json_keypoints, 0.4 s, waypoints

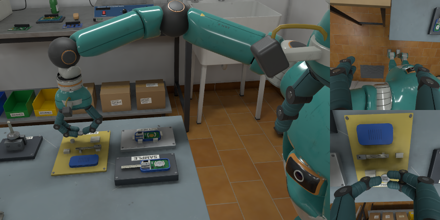R 647 -245 33, 1 0 -100, 100 3 1, 10, tips 0 -15 129, 12 12 130, -12 11 131. L 301 219 309, 0 0 -100, 0 -100 0, 126, tips 0 75 145, 12 -74 147, -12 -74 147. Base. Camera 467 421 507, -7 -85 -53, -100 9 -2
{"right": {"points": [646.6, -244.7, 153.3, 632.6, -245.0, 33.2, 662.1, -244.2, 33.4], "thumb": [0.0, -15.0, 129.2], "index": [11.5, 11.9, 130.5], "middle": [-11.5, 11.3, 131.0]}, "left": {"points": [301.5, 219.1, 429.4, 301.5, 145.9, 309.5, 301.3, 292.0, 309.3], "thumb": [0.0, 75.1, 145.4], "index": [11.5, -74.1, 146.5], "middle": [-11.5, -74.1, 146.5]}, "base": [0.0, 0.0, 0.000]}

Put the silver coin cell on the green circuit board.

{"right": {"points": [505.5, -240.2, 156.0, 495.6, -239.9, 36.0, 515.6, -239.5, 36.0], "thumb": [0.0, -11.7, 127.2], "index": [11.5, 9.2, 129.4], "middle": [-11.5, 8.4, 129.8]}, "left": {"points": [300.9, 218.9, 429.8, 301.0, 145.7, 309.8, 300.8, 291.8, 309.7]}, "base": [-0.1, 0.2, 0.000]}
